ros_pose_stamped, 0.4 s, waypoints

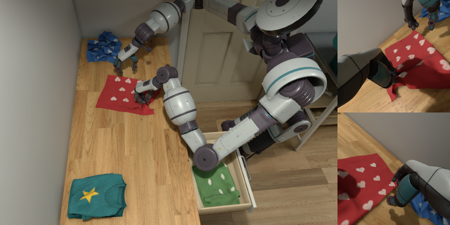R 772 -304 890, 0 0 -100, 98 20 0, 56, tips 21 20 153, 30 96 154, 6 96 154. L 683 -92 857, 1 0 -100, -99 13 -1, 0, tips 21 -44 153, 30 -62 155, 5 -60 153. Base. Camera 719 898 2019, -11 -60 -79, -99 11 5
right_pose: {position: {x: 0.7725, y: -0.3040, z: 0.8904}, orientation: {x: -0.633, y: -0.774, z: 0.001, w: 0.001}}
right_gripper: {position: 0.0560}
right_thumb: {thumb_x: 0.0215, thumb_y: 0.0197, thumb_z: 0.1534}
right_index: {index_x: 0.0300, index_y: 0.0958, index_z: 0.1542}
right_middle: {middle_x: 0.0060, middle_y: 0.0964, middle_z: 0.1544}
left_pose: {position: {x: 0.6834, y: -0.0920, z: 0.8574}, orientation: {x: -0.658, y: 0.753, z: -0.002, w: 0.006}}
left_gripper: {position: 0.0000}
left_thumb: {thumb_x: 0.0210, thumb_y: -0.0443, thumb_z: 0.1532}
left_index: {index_x: 0.0300, index_y: -0.0621, index_z: 0.1548}
left_middle: {middle_x: 0.0051, middle_y: -0.0598, middle_z: 0.1528}
base: {forward: 0.0000, left: 0.0000, turn_left: 0.000}

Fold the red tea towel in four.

right_pose: {position: {x: 0.7724, y: -0.3041, z: 0.8899}, orientation: {x: -0.633, y: -0.774, z: 0.001, w: 0.001}}
right_thumb: {thumb_x: 0.0216, thumb_y: 0.0196, thumb_z: 0.1534}
left_pose: {position: {x: 0.6894, y: -0.0773, z: 0.8540}, orientation: {x: -0.637, y: 0.771, z: -0.002, w: 0.003}}
left_thumb: {thumb_x: 0.0258, thumb_y: -0.0797, thumb_z: 0.1376}
left_index: {index_x: 0.0285, index_y: -0.0372, index_z: 0.1425}
left_middle: {middle_x: 0.0065, middle_y: -0.0520, middle_z: 0.1483}
base: {forward: 0.0001, left: -0.0002, turn_left: 0.000}
